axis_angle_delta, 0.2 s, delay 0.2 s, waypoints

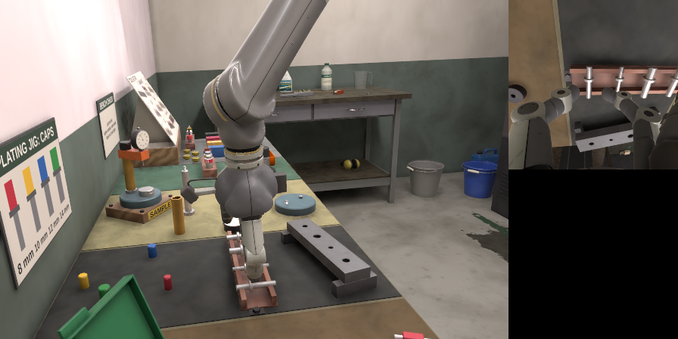R 650 -16 78, -3 -10 -99, 6 -99 10, 34, tips 0 -34 176, 30 124 157, 0 24 177, -30 124 157. Camera 687 592 425, -7 -95 -30, -100 9 -4

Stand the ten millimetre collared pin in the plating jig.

position: 0.2 0.3 -0.7; rotation: -0.09 0.58 0.81 3.1; gripper: 3.5; thumb: 0.0 0.3 0.0; index: 0.0 0.1 -0.1; middle: 0.0 0.4 0.1; ring: 0.0 0.1 -0.1
